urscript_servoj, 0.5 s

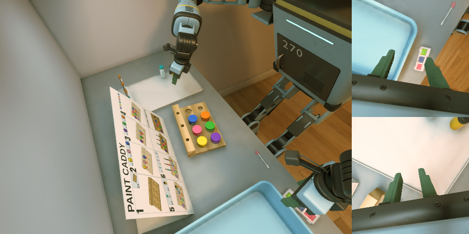R joints 119 50 -105 111 -108 84 115, 506 -285 97, 18 -21 -96, -78 -62 -1, 32. L joints 87 65 -52 112 88 -99 144, 457 338 169, 2 -14 -99, -98 -20 1, 60. Torso joints 410. Base. Camera 748 329 683, -20 -56 -80, -90 43 -8
servoj([2.0773, 0.8739, -1.8313, 1.9397, -1.8872, 1.4602, 2.0088]) # right
rq_move(180) # right
servoj([1.5197, 1.1377, -0.9002, 1.9574, 1.5405, -1.7244, 2.5214]) # left
rq_move(115) # left
set_torso([0.410])
set_base([0.000, 0.000, 0.0000])

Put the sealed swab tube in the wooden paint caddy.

servoj([2.1062, 1.0963, -1.8310, 1.8200, -1.8707, 1.3954, 1.6719]) # right
servoj([1.5153, 1.1372, -0.9032, 1.9560, 1.5373, -1.7206, 2.5199]) # left
set_torso([0.412])
